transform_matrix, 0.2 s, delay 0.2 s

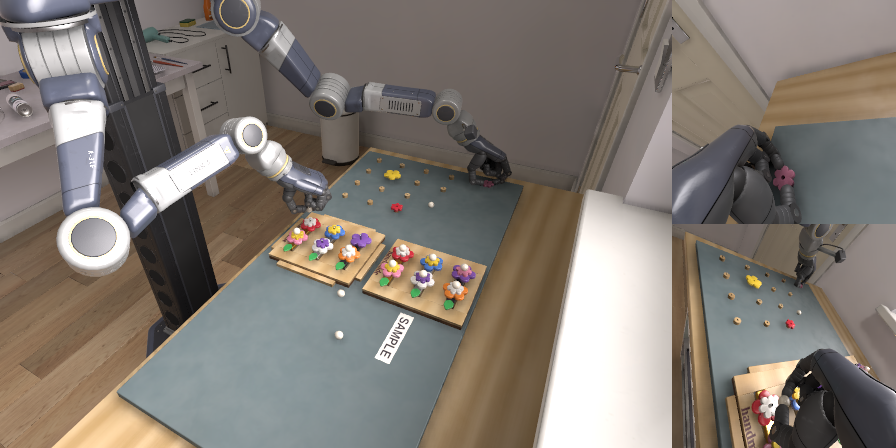R 364 21 73, 0 0 -100, 71 71 0, 3, tips 18 34 106, 19 58 108, 7 45 63, -10 43 56, -22 42 51. L 665 402 11, 10 -14 -98, -85 -52 -1, 10, tips 18 -29 106, 18 -64 108, 6 -43 67, -10 -40 60, -21 -40 54. Base. Camera 798 -617 614, -40 69 -60, 88 48 -3
right matrix: -0.706 0.708 -0.001 0.364 0.708 0.706 0.001 0.021 0.002 0.000 -1.000 0.073; gripper: 0.003; thumb: 0.018 0.034 0.106; index: 0.019 0.058 0.108; middle: 0.007 0.045 0.063; ring: -0.010 0.043 0.056; little: -0.022 0.042 0.051
left matrix: 0.513 -0.852 0.102 0.665 -0.840 -0.523 -0.143 0.402 0.175 -0.012 -0.984 0.011; gripper: 0.010; thumb: 0.018 -0.029 0.106; index: 0.018 -0.064 0.108; middle: 0.006 -0.043 0.067; ring: -0.010 -0.040 0.060; little: -0.021 -0.040 0.054
base: 0.000 0.000 0.000

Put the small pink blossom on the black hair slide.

right matrix: -0.706 0.708 -0.002 0.366 0.708 0.706 0.002 0.020 0.003 0.000 -1.000 0.072; gripper: 0.000; thumb: 0.018 0.038 0.104; index: 0.019 0.053 0.106; middle: 0.007 0.044 0.064; little: -0.022 0.042 0.050
left matrix: 0.513 -0.852 0.101 0.666 -0.840 -0.523 -0.143 0.402 0.175 -0.012 -0.984 0.010; gripper: 0.000; thumb: 0.018 -0.030 0.105; index: 0.019 -0.058 0.106; middle: 0.006 -0.044 0.063; ring: -0.010 -0.042 0.057; little: -0.021 -0.041 0.051
